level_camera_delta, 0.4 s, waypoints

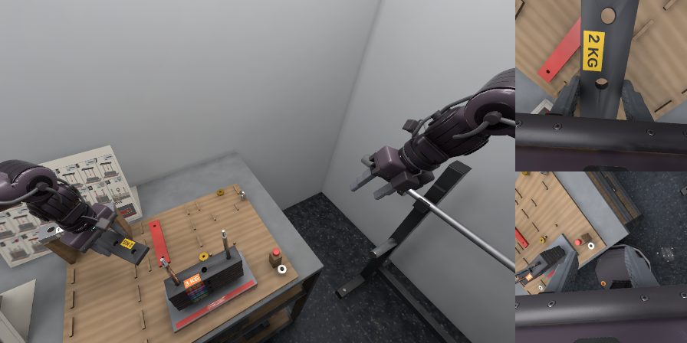R 263 405 350, -34 92 18, 93 36 -8, 58. L -407 587 310, 14 99 7, -38 12 -92, 50. Base. Camera 760, 0 70 71, 100 0 0

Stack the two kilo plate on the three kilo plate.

R501500499500500500500 L540430490507550497490 B500500500
